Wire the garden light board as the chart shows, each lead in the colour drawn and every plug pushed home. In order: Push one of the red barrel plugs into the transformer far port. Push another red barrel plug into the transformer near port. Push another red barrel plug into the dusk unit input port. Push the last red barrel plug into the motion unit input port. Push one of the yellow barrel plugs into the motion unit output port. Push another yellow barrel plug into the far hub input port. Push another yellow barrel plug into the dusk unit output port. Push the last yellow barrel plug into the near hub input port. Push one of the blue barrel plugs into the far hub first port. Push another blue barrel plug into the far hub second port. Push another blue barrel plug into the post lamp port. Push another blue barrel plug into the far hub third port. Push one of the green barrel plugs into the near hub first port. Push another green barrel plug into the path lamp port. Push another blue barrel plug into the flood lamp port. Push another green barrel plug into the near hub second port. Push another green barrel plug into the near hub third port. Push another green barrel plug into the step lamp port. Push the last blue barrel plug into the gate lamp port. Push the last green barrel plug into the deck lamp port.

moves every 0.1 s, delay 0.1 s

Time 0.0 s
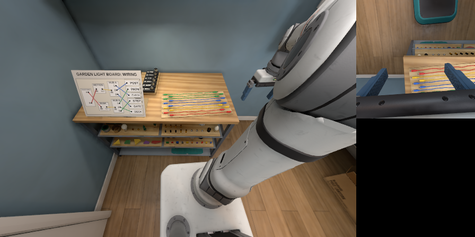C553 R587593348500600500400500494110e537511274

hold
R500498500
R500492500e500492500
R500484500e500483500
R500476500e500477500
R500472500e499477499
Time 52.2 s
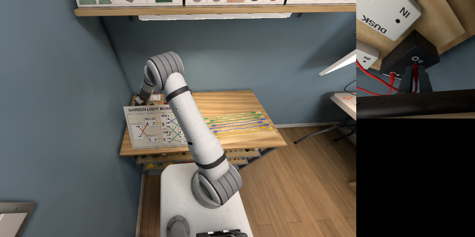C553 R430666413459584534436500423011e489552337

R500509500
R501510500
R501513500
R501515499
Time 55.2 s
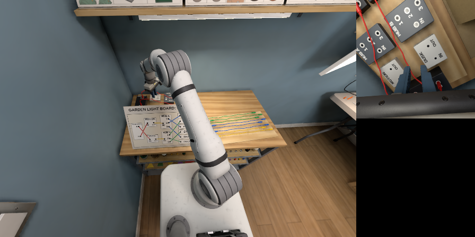C553 R461651417507600500458503409019e496552341

R553510520489487471500
R552515522490487470500
R550521523491486470500
R544526523493487471500
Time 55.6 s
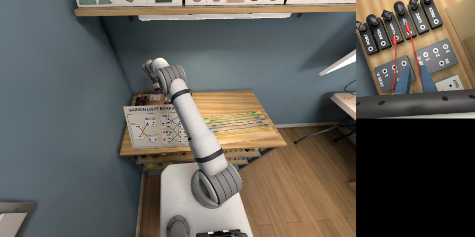C553 R482655426546588491476503403019e493569351

R538529523494489474500
R528527519496491479500
R519523514497493485500
R510514508499495491500
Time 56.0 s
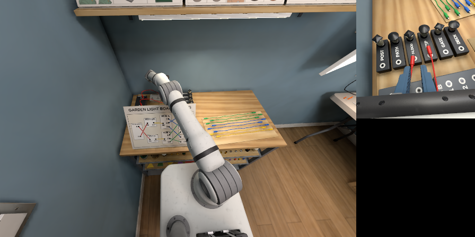C553 R497665434573568493490500400019e491592358

R504507503
hold
hold
R509509499500501500500
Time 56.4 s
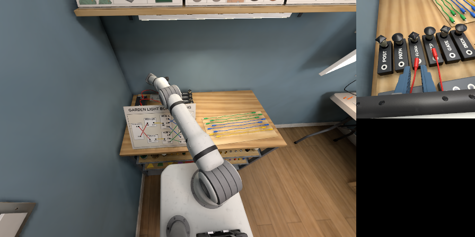C553 R498668436577564495493500400019e490599359

R517516499500503500500
R522520498500504500500
R517517499500503501500
R512514498
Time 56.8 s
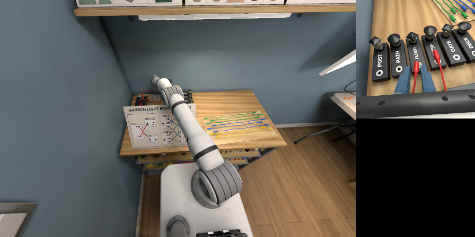C553 R505674435576564492489500401019e494600361

R509511499500501500500
R506510499
R504510499
R503506500
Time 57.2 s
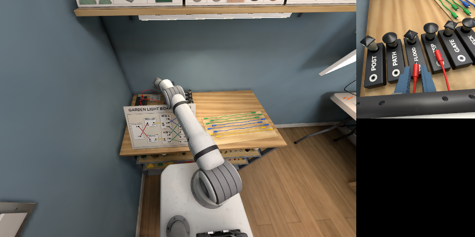C553 R508678435576564491488500401019e495602362

hold
hold
R500502500500500500481
hold
hold
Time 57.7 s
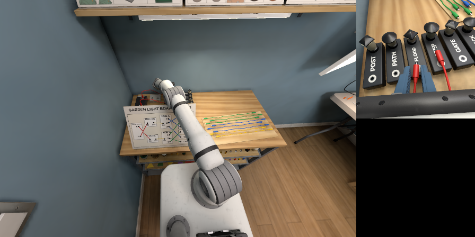C553 R508679435576564491488500401018e495602362

hold
R500502500
R500502500500500501500
hold
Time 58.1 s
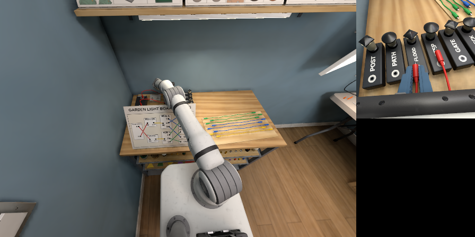C553 R508679435576564491488500401011e495602362

hold
R497488497500500505500
R493473495501500512500
R490454493502500519500
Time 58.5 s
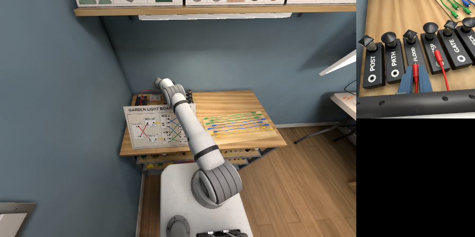C553 R507674433572569491488500401011e496593360

R488445490503500523500
R485440488503500525500
R481440484502501526500
R477442480502501527500
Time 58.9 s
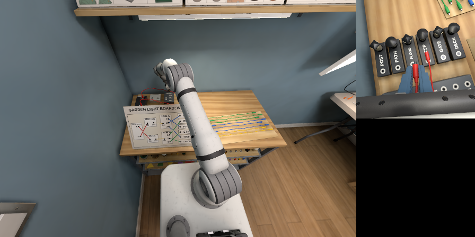C553 R502655430549587495488501401011e501569355

R474445477502500528500
R469448472503500529500
R464452469503500530500
R458458466503501530500
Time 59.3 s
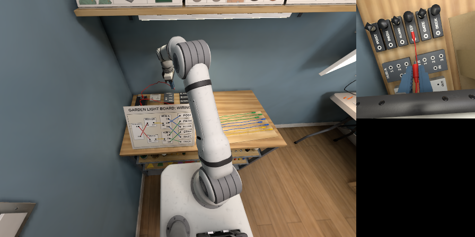C553 R491633420513599499488501401011e509544340

R452465466503500530500
R443478468502500530500
R437492472502500528500
R435507479502500524500
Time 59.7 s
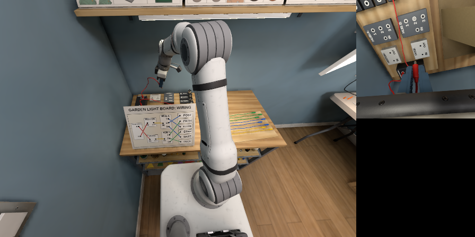C553 R471621407473596504486501401011e514530325

R435517484502500521500
R437525488502500519500
R443531491502500517500
R464543496502500514500
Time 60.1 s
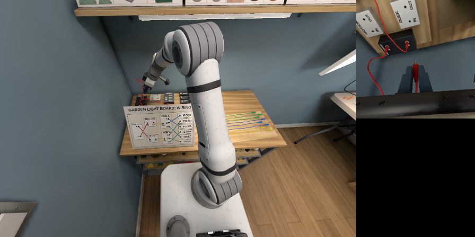C553 R446628401447585508486500401011e510530324

R489553502501499510500
R513558509
R526557511500500502500
R524554509
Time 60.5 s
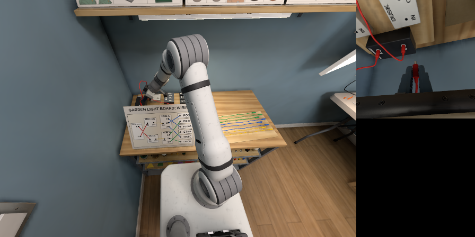C553 R443648403438578509486500401011e506539333

R516549506
R505539504
R499527502
R497514500
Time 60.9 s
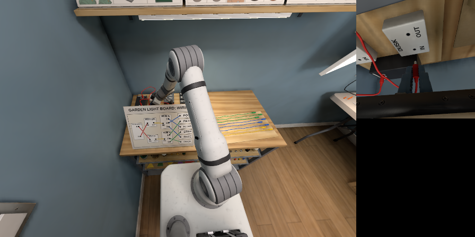C553 R448666405438578509486500401011e506549343

hold
hold
hold
hold
R500503500
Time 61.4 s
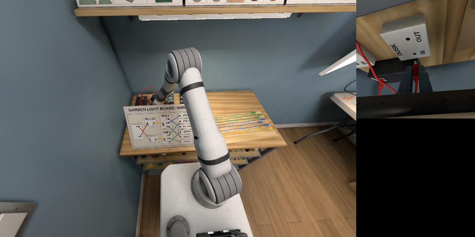C553 R448669405438578509486500401011e505551345

R499507500
R499509500
R499509500
R500508500
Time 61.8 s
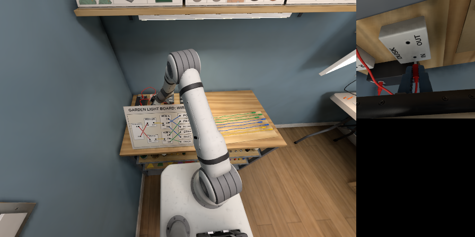C553 R448672405438578509486500401011e504553346

R500509500
R500510500
R500511500
R500513500
